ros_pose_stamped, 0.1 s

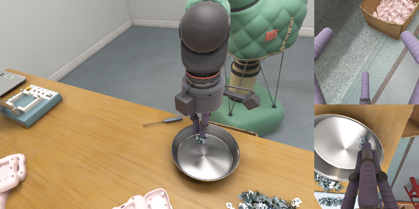R 604 -621 800, 3 -2 -100, -99 13 -4, 8. L 600 49 855, 6 -79 -62, -98 -17 13, 102. Camera 868 -761 1171, -72 12 -68, 29 95 -14
right_pose: {position: {x: 0.6038, y: -0.6208, z: 0.7997}, orientation: {x: -0.659, y: 0.752, z: -0.018, w: 0.006}}
right_gripper: {position: 0.0079}
left_pose: {position: {x: 0.5996, y: 0.0492, z: 0.8553}, orientation: {x: 0.706, y: -0.556, z: 0.297, w: 0.323}}
left_gripper: {position: 0.1020}

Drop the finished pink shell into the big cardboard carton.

right_pose: {position: {x: 0.6029, y: -0.6203, z: 0.7994}, orientation: {x: -0.659, y: 0.752, z: -0.018, w: 0.006}}
right_gripper: {position: 0.0090}
left_pose: {position: {x: 0.5996, y: 0.0492, z: 0.8554}, orientation: {x: 0.706, y: -0.557, z: 0.297, w: 0.322}}
